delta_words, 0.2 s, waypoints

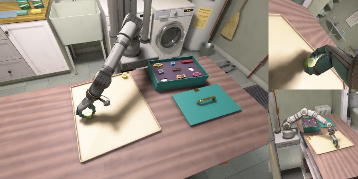R -220 591 337, 0 100 0, -92 0 -40, 34, tips 13 15 105, 20 59 105, 6 64 105. Base. Camera 1478, 1 76 65, 100 -2 0

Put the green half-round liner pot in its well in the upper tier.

R right 70 up 30 away 40 close 16t500510498i499494499m500494499 B499500500
